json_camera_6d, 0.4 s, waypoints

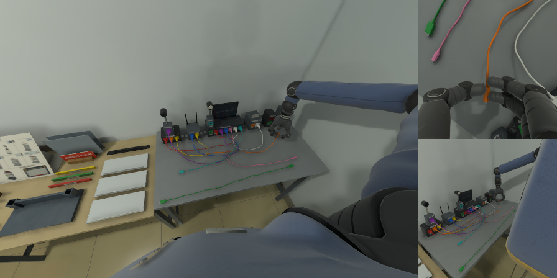R 493 -20 1001, 10 67 74, -76 -42 49, 2, tips 0 -14 157, 15 9 160, -15 12 160. Base. Head -12 50. Camera 1615, -1 -64 -77
{"arm": {"position": [0.493, -0.020, 1.001], "rotation": [-0.638, 0.614, -0.465, -0.763, -0.423, 0.488], "gripper": 0.002, "thumb": [0.000, -0.014, 0.157], "index": [0.015, 0.009, 0.160], "middle": [-0.015, 0.012, 0.160]}, "base": [0.000, 0.000, 0.000], "head": [-0.210, 0.874]}

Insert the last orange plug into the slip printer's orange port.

{"arm": {"position": [0.421, -0.041, 1.016], "rotation": [-0.152, 0.773, -0.616, -0.975, -0.014, 0.223], "gripper": 0.000, "thumb": [0.000, 0.005, 0.145], "index": [0.015, -0.007, 0.150], "middle": [-0.015, -0.004, 0.150]}, "base": [0.000, 0.000, 0.001], "head": [-0.210, 0.874]}
